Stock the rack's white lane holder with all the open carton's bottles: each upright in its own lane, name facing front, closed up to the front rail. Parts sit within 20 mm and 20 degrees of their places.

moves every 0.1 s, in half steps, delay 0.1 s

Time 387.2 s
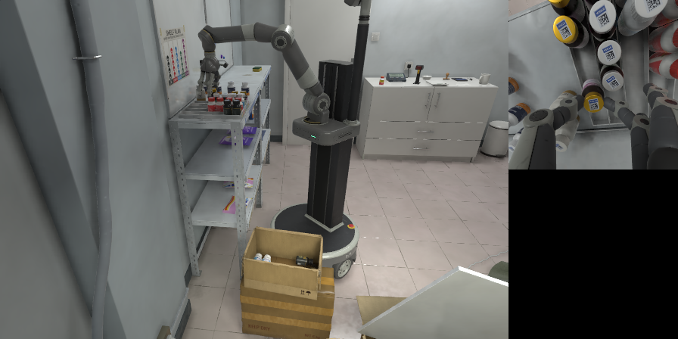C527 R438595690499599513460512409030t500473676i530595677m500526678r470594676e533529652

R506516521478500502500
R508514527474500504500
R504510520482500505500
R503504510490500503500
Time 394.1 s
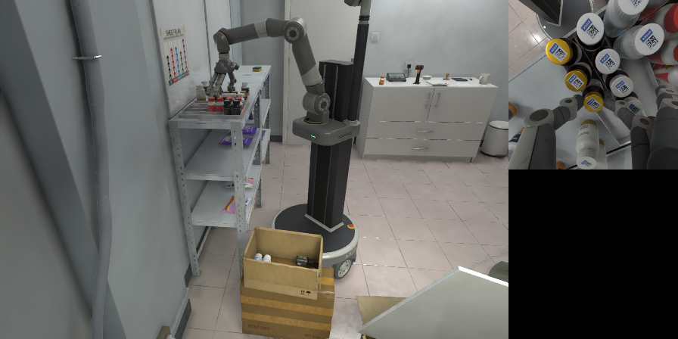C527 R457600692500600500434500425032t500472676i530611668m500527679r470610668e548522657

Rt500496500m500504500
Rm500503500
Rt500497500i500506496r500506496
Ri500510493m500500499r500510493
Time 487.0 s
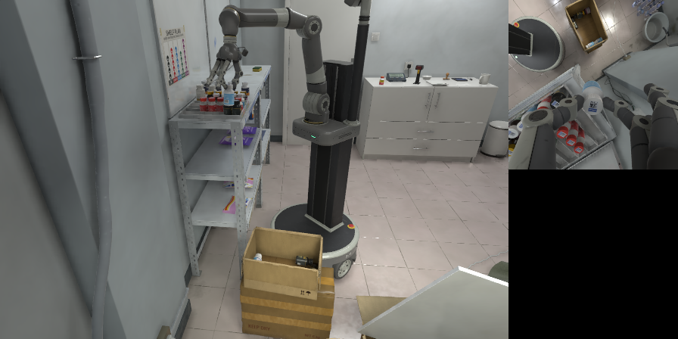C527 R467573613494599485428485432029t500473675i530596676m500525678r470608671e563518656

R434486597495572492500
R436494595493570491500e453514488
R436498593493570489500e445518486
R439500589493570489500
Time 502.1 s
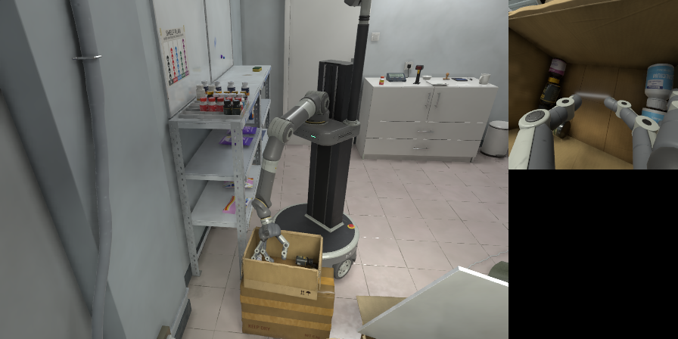C527 R522774541526580446406533504039t500467676i530625657m500530678r470625656e527623586

R549502488
R545500490r500498502
R527490494
R502480500r500498502
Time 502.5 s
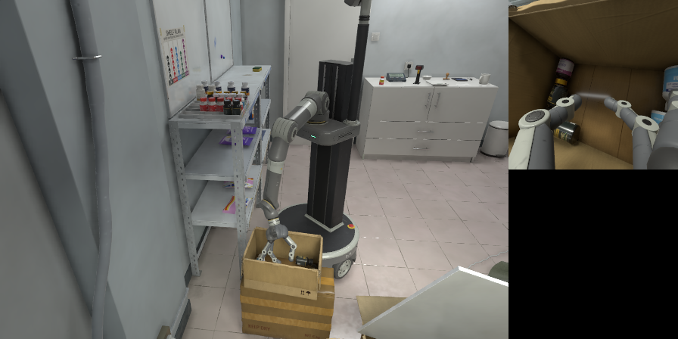C527 R530775539525581446405532504039t500467676i530625657m500530678r470626655e531622583

R467482507
R443496515r500500499
R443512513r500501499
R461526509r500501499
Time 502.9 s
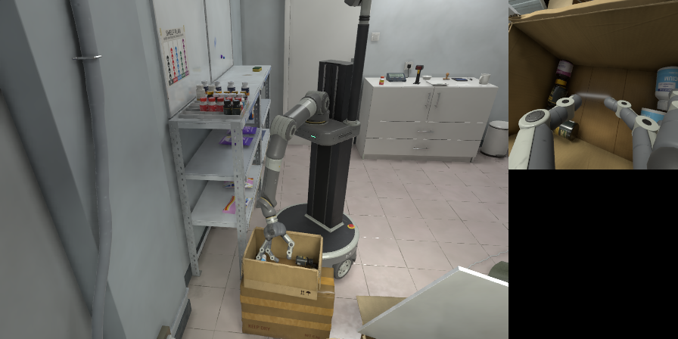C527 R525772540525580446406533505039t500467676i530625657m500530678r470624658e528620585

R486536505
R502538500e508540501
R520526496
R535508491
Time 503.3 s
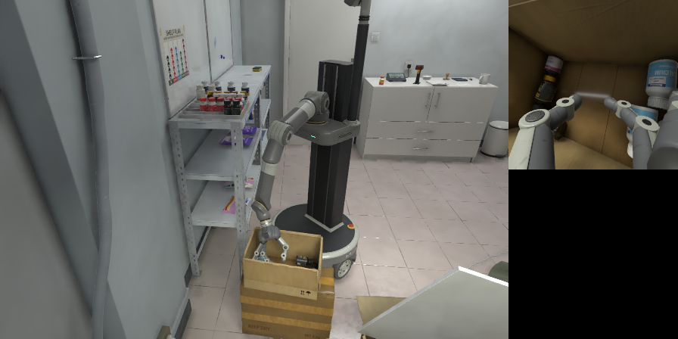C527 R521779542526580446406533504039t500467676i530625657m500530678r470625657e526628587

R537500491
R533500493
R531500492
R531498492
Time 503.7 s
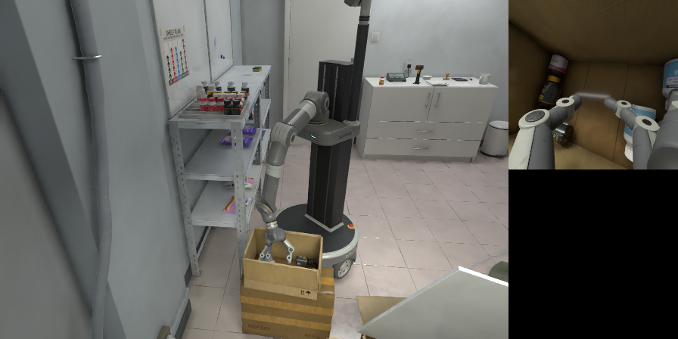C527 R528780540526580446406533504039t500467676i530625657m500530678r470625657e530628585

R531500492
R527496492
R520476496
R510452499
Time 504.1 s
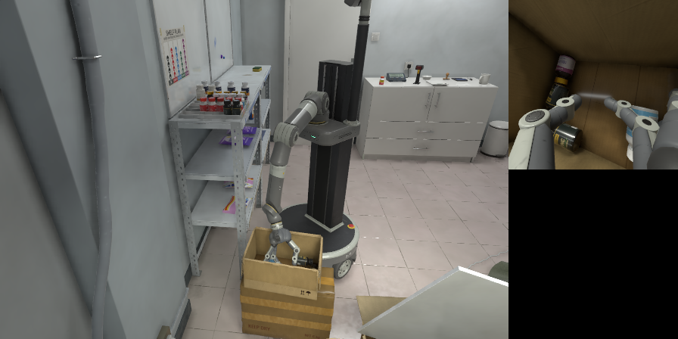C527 R535780538525580446406533504039t500467676i530625657m500530678r470625657e533627583

R504442498
R502448500
R500470500
hold
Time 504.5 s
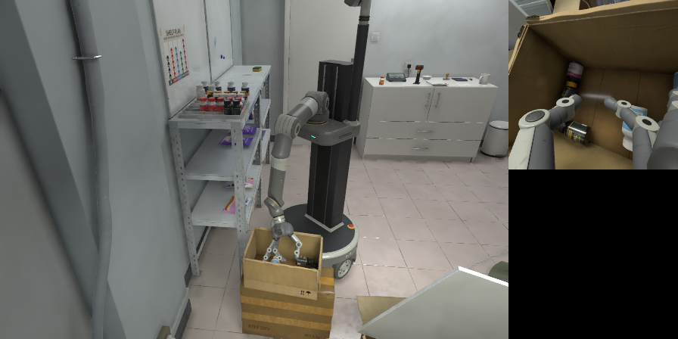C527 R536769538525580446406533505039t500467676i530625657m500530678r470625657e534616581

R500500500
hold
hold
R502502506508500499500
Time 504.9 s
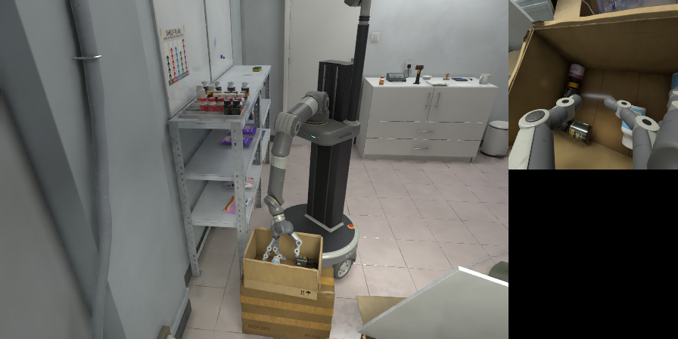C527 R536768538525580446406533504039t500467676i530625657m500530678r470625657e534615581

R503502512516498495500
R507502517525498494500
R506504521531500492500
R508504521533500493500
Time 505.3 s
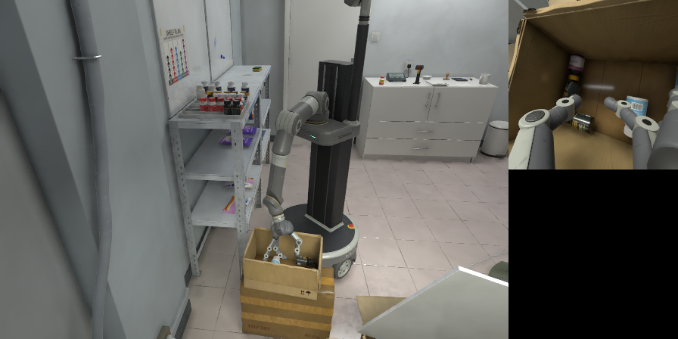C527 R537768541529586458407535509039t500467676i530625657m500530678r470625657e535613581

R508504523533498493500
R508504523533498493500
R506506521533498493500
R507506517529498494500
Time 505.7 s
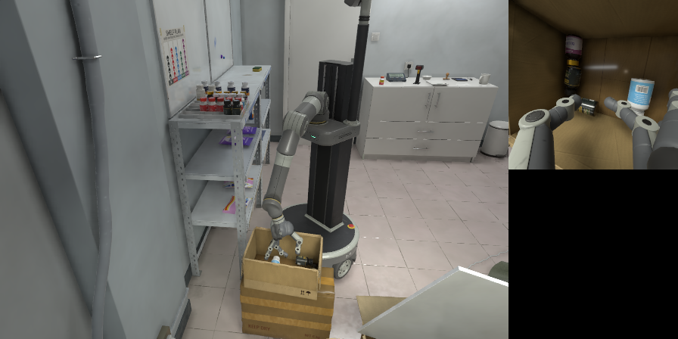C527 R539769546534592479409538517039t500467676i530625657m500530678r470625657e542612577

R505504512520498496500
R503500508510500499500
R502500504504500500500
hold
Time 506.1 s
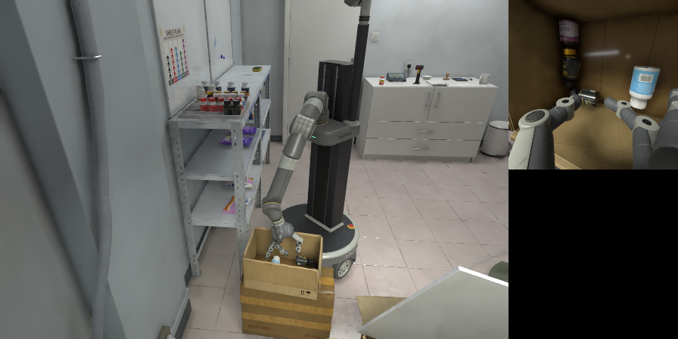C527 R540770549536593491410537522039t500467676i530625657m500530678r470625657e550616574

R500500500
R500504500
R500522502
R500542502
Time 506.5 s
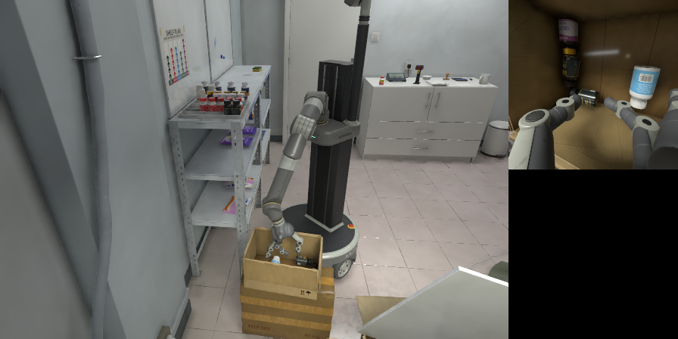C527 R540771549536593491410537522039t500467676i530625657m500530678r470625657e550616574

R500546502
R500538502
R502530500
R506524500
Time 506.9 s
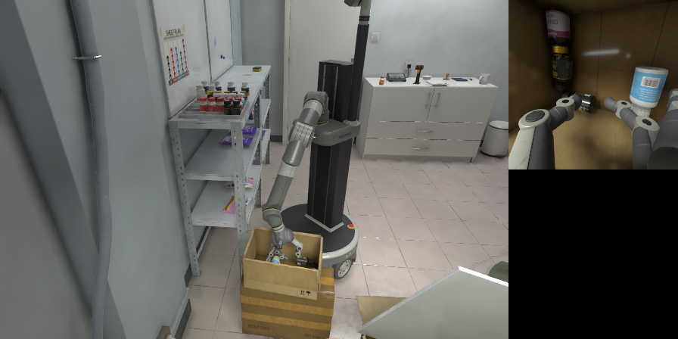C527 R540779549537593492410538522039t500467676i530625657m500530678r470625657e549625575

R518512495
R533504493
R535498491
R529494494
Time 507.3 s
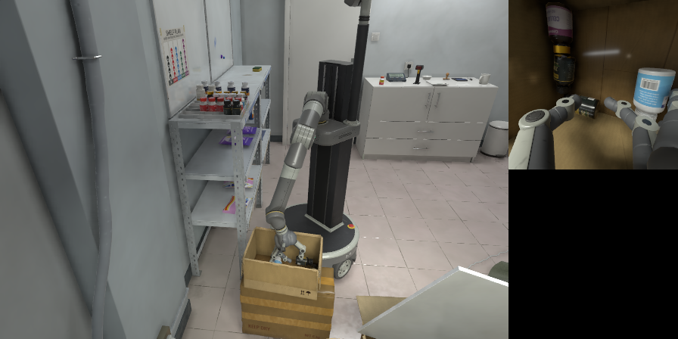C527 R545783548536593491410537522039t500467676i530625657m500530678r470625657e551627575

R516472497e517470491
R506448498
R502442498
R500452500
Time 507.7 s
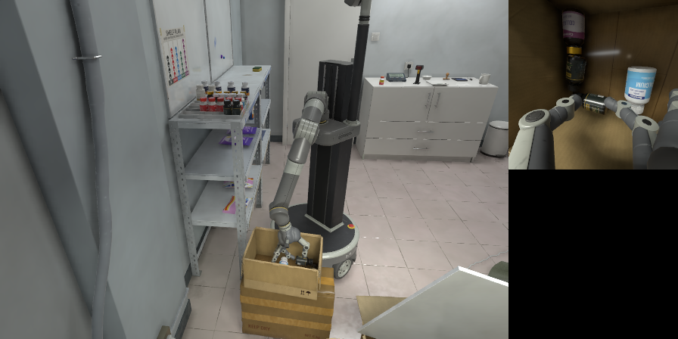C527 R548775547536593491410537522039t500467676i530625657m500530678r470625657e554621573

R500472500
hold
hold
hold
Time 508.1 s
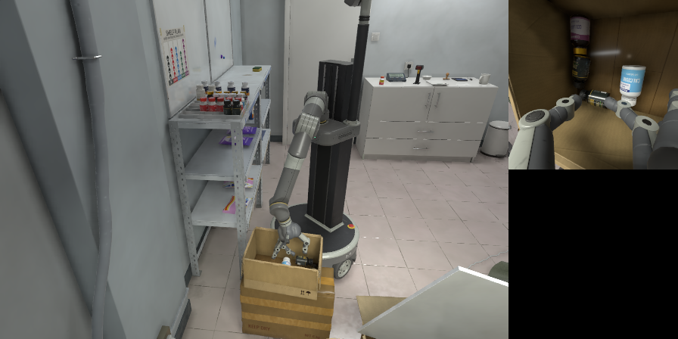C527 R548770548536593491410537522039t500467676i530625657m500530678r470625657e554614573

R490506505504498504500
R479512512509496511500
R470516520515494515500
R464518521519492520500
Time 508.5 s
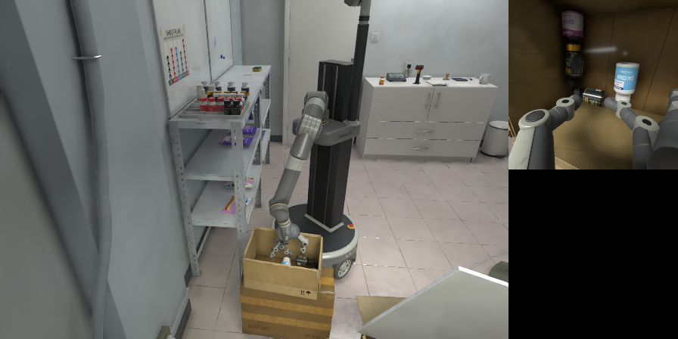C527 R545772550532595496408532522039t500467676i530625657m500530678r470625657e557615572

R460520521519492520500
R462520521519492520500
R469516518515494517500
R479512512511496513500
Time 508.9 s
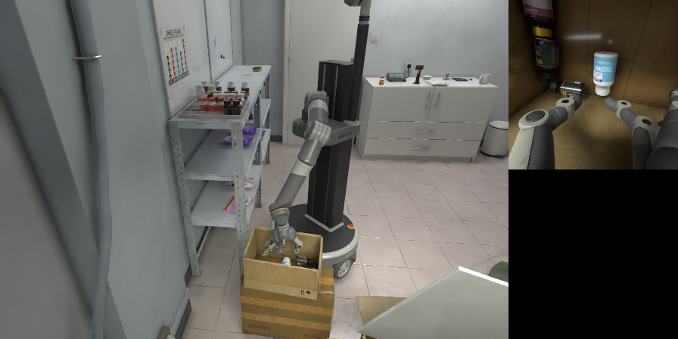C527 R536776554518598511403516519039t500467676i530625657m500530678r470625657e567622571

R489506507
R496502502502498502500
hold
hold
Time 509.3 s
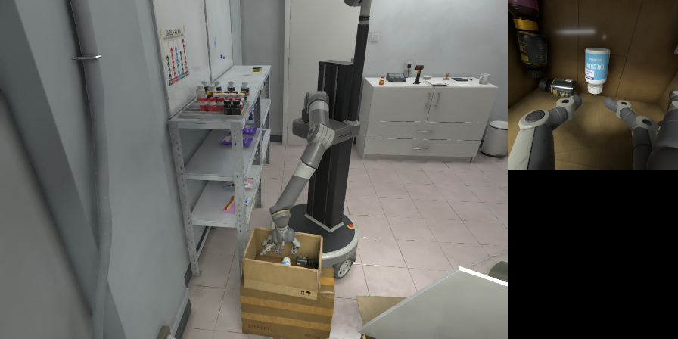C527 R534777556514598515402511518039t500467676i530625657m500530678r470625657e570626570

R500520500
R500542500
R500550502
R500544500
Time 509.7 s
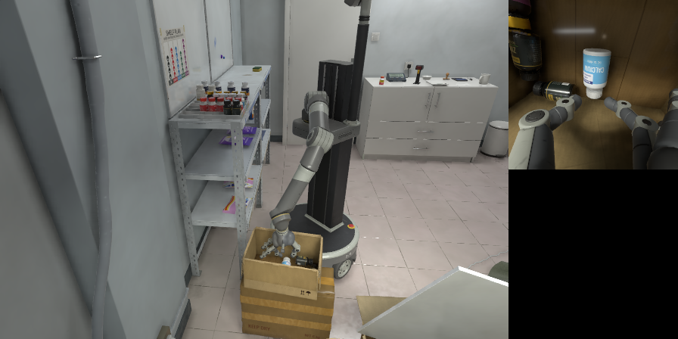C527 R534783556514598515402511518039t500467676i530625657m500530678r470625657e570630571

R500534500500502502500e503536508
R500524500e504526506
R500520500e500520506
R498518500498500500500e498518506
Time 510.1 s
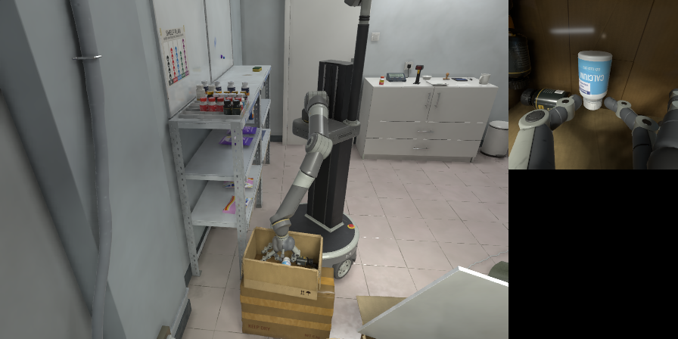C527 R534790556513598516402510519039t500467676i530625657m500530678r470625657e569639573

R500510500
hold
hold
hold
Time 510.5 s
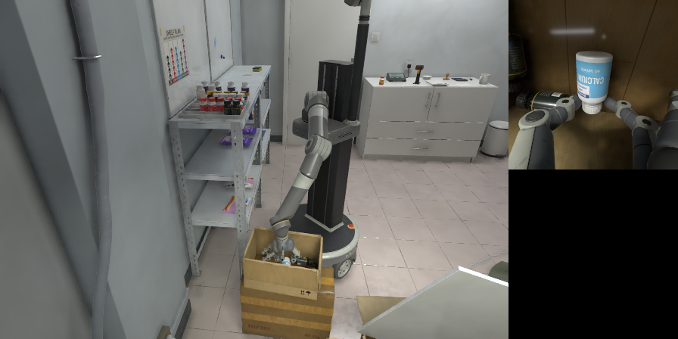C527 R534792556514598515402511519039t500467676i530625657m500530678r470625657e569641574

Rt500504500m500496500
Rt500505500m500495500
Rt500505500m500495500
Rt500505500m500495500
Rt500501499m500497499
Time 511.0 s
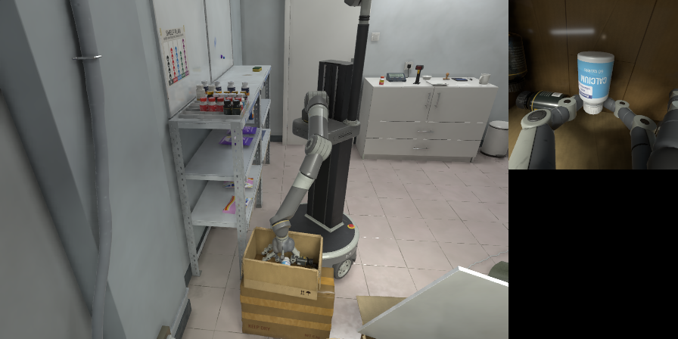C527 R534792556513598515402511519032t500471676i530625657m500527678r470625657e569641574

Rt500502499i500495504m500495498r500495504
Ri500493506r500493506
Rt500504499i500493506m500495499r500493506
R498496498i500493505r500493506
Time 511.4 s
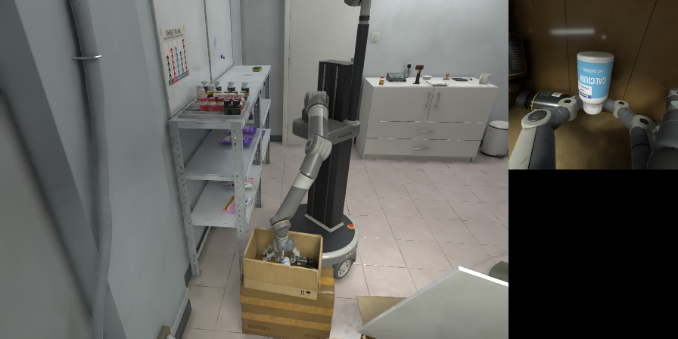C527 R534792556513598515402511519031t500471676i530620661m500525678r470620661e569641574

R498476496502500500500i500493505r500493505
R499452492504500502500
R498432480507498507500i500496503
R496420472511498511500r500498501
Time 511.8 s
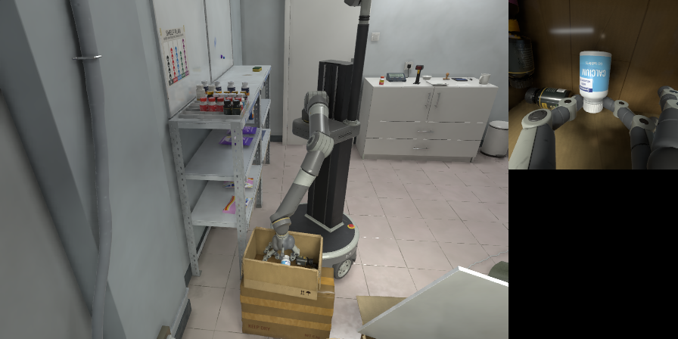C527 R533785555512598517402509519031t500472676i530613666m500526678r470612667e571637573

R497412468509498511500
R496410472506498506500
R495406482500500504500
R497402490494500504500e531412494
